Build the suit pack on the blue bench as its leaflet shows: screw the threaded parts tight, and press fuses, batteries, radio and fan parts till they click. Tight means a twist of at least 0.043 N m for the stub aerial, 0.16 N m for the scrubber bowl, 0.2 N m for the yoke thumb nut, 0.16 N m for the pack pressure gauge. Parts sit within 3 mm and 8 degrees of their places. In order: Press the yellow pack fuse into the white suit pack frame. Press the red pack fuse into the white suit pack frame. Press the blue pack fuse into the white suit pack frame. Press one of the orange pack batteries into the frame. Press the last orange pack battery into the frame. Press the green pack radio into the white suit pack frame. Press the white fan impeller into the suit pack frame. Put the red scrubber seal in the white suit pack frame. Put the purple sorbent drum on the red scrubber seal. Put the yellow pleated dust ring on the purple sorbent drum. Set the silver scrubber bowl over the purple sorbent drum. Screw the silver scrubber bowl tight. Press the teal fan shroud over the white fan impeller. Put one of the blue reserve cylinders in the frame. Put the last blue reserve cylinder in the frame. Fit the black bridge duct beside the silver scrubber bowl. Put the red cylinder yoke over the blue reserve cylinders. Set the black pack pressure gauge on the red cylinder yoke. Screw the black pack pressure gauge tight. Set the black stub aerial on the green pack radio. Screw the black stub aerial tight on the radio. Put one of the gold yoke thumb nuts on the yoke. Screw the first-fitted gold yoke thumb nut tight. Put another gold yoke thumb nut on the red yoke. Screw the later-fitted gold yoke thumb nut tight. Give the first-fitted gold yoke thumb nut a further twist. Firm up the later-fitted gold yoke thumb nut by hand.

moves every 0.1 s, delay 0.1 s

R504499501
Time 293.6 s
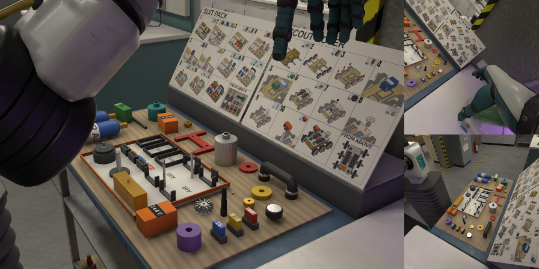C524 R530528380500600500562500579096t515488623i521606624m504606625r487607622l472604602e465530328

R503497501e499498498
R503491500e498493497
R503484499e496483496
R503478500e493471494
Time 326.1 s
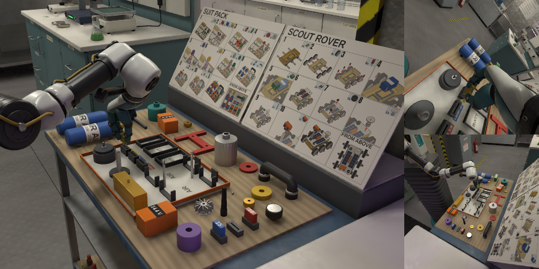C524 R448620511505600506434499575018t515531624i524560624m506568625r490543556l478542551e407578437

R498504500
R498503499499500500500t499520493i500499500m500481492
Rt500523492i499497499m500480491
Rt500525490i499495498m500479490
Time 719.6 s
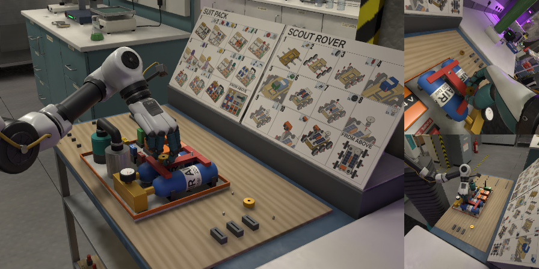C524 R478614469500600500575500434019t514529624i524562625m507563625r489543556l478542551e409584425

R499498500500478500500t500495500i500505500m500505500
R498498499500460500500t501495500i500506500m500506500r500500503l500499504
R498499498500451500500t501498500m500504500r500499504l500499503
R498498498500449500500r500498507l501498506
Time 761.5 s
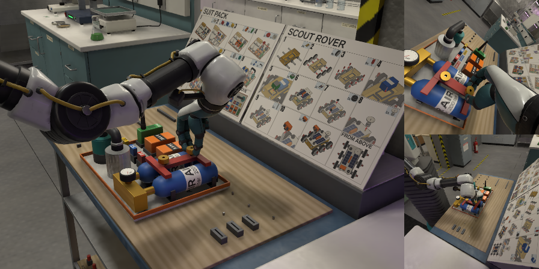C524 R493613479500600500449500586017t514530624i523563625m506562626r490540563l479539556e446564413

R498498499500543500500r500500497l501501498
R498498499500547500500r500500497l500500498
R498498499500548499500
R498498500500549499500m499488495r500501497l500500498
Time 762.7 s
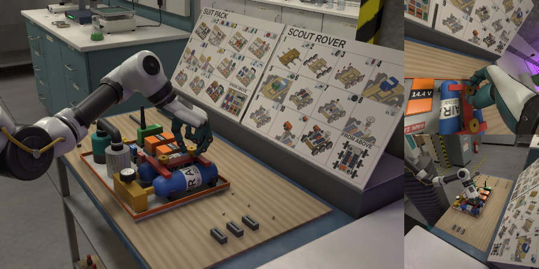C524 R493613479500600501600501492017t515531624i523563625m506562625r490542557l478541551e418584418

R499498500499553500500
R498498499499547500500
R498498499499537500500
R499498499499529500500
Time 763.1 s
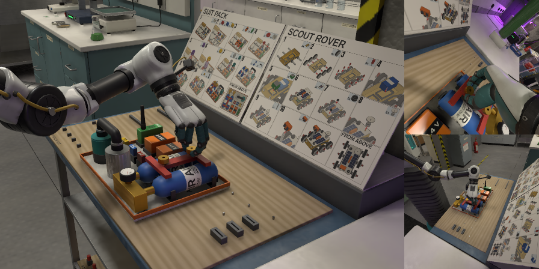C524 R493614479500600501569501428017t515530624i523563625m506561625r490542556l478541551e421571435

R499498500499527500500
R498498499500523500500
R498498499500512500500
Rt500519494i499492498r499501499
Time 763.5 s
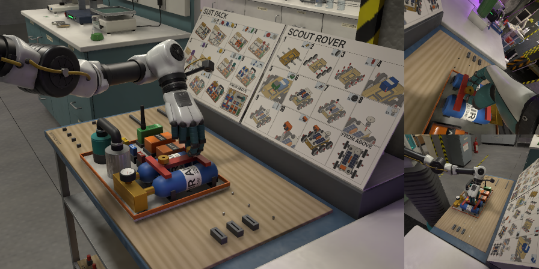C524 R493614479500600500539500408017t515530624i523563625m506561625r490542556l478541551e426554446

R498498499500500500500
hold
Rt500511497i500495499m500493497
R498498499500499500500t500502500i500499500m500499500
Rt500498500i500502500m500502500
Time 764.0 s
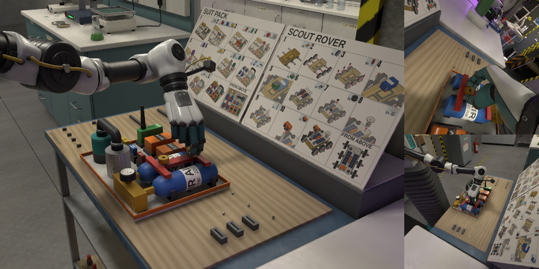C524 R493613479500600500539500408018t515529624i524563625m506562625r490543556l478542551e426554446

R498498499500498500500t500497500i499504500m500504500
R499498499500494500500t500496500i500505500m500505500
R499498499500484500500t500497500i500503500
R499498499500475499500i500501500m500504500r501498502l500499502
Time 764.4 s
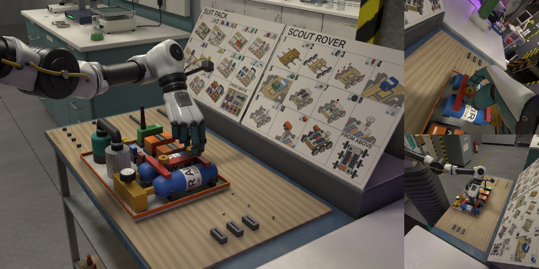C524 R493613479500600500546500411026t515526624i524568625m506566626r490543556l478542551e426556445

R498498499500472499500r501497504l500500503
R498498499500467500500i500501500r500500505l500499503
R498498500500457500500r500499504l501497504
R499499499500450500500l501498504
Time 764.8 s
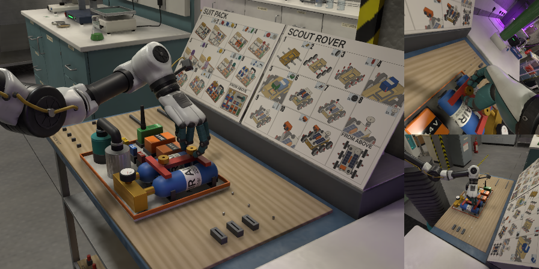C524 R493613479500600500581500441029t515525624i524569625m506569625r490541560l478541554e420571435

R499498499501446500500r500500502l501499503
R499498499501445500500r500500502
R499498500500445500500r500500502l500500502
R499498500500445500500r500500502
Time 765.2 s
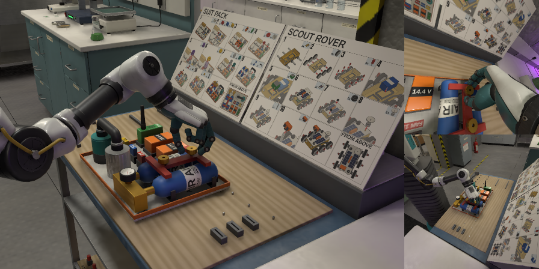C524 R493614479500600500599500516029t515525624i524569625m506569625r490540563l479539558e418584417

R499498500501446500500r500500502
R499498500501446500500r500500502
R499498500501447501500
R499498500501448501500
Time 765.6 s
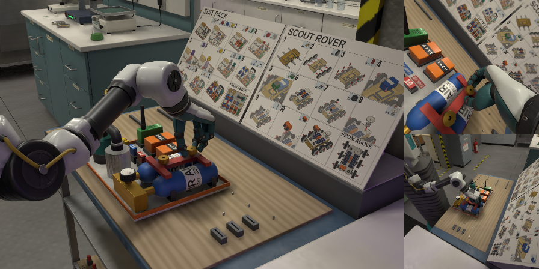C524 R493614479501600499549501587029t515525624i524569625m506569625r490540566l479539559e431582398

R499497500501450501500
R499497500500452501500
R500497500500452501500
R500498500500453501500
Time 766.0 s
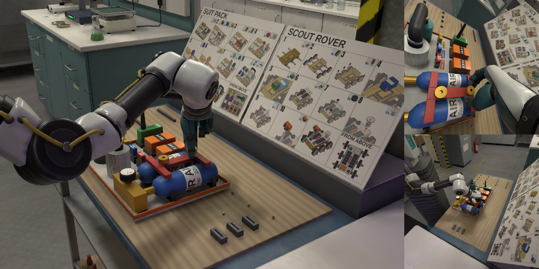C524 R493614479501600499487501599029t515525624i524569625m506569625r490540566l479539559e440575399

R499497500500463501500
R497497500501477501500
R497497500500486501500
R498497499500489500500
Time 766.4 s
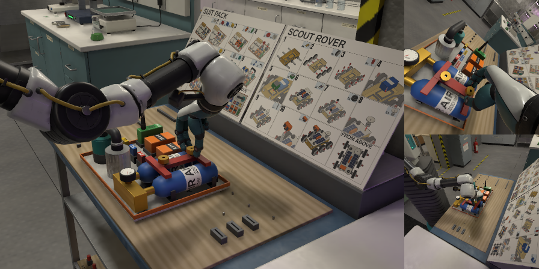C524 R493614479500600500444500583029t515525624i524569625m506569625r490540566l479539559e446564413

R499497499500489500500
R499498499500489500500
R498498500500489500500
R498498500500489499500
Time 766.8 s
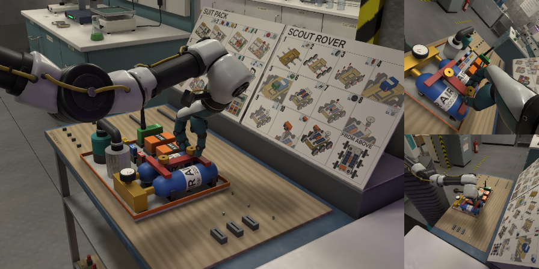C524 R493614479500600500429499571029t515525624i524569625m506569625r490540566l479539559e447556421

R499498500500489499500
R498497499500490500500
R496496499499494500500
R496497498
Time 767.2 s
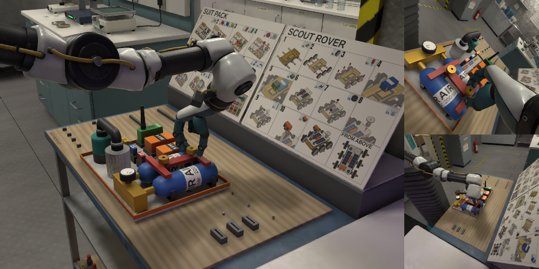C524 R493614480500600501421499561029t515525624i524569625m506569625r490540566l479539559e448547428

hold
R498497498500500500500
R497497498
hold
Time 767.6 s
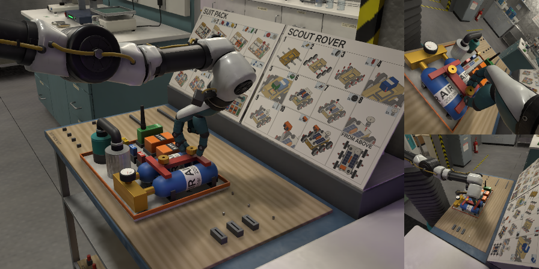C524 R494613479500600500420500560029t515525624i524569625m506569625r490540566l479539559e449544430

Rt500505500i500496500m500495500
hold
R497498499500501500500t500505500i500496500m500495500
R497498499500502500500t500499500i500496500m500494500
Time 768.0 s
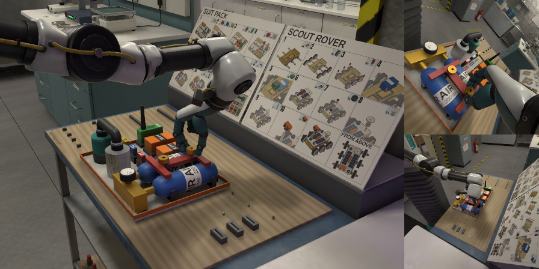C524 R493614479500600500420500560022t515528625i524566625m506565626r490540566l479539559e449544430

R497497499501502500500t500499500i500496500
R497497498501502499500i500495500m500499499
R498498497500504499500i500495500m500501499
R499498498500510500500t500507498i500498499m500495498
